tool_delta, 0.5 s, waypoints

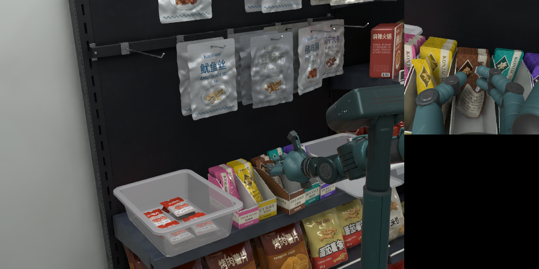R 186 564 1392, -55 24 80, 80 -14 59, 14, tips 0 -17 144, 35 103 129, 12 15 146, -12 15 146, -35 103 129. Camera 1785, -2 31 95, 100 7 0

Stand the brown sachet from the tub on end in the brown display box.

R517503502500500500509t500495500i500499500m500504500r500504500l500500500
